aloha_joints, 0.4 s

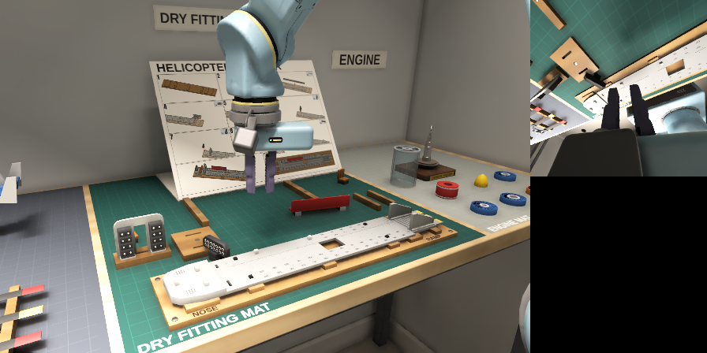R joints 5 17 20 119 -22 53 26, 460 79 106, 0 0 -100, -35 -94 0, 15. Torso joints 430. Camera 15 300 287, 84 -44 -32, -47 -88 1
[0.094, 0.300, 0.347, 2.071, -0.381, 0.918, 0.450, 0.21, 0.430]

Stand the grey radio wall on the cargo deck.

[-0.176, 0.397, 0.245, 1.880, -0.393, 1.025, 1.236, 0.21, 0.430]
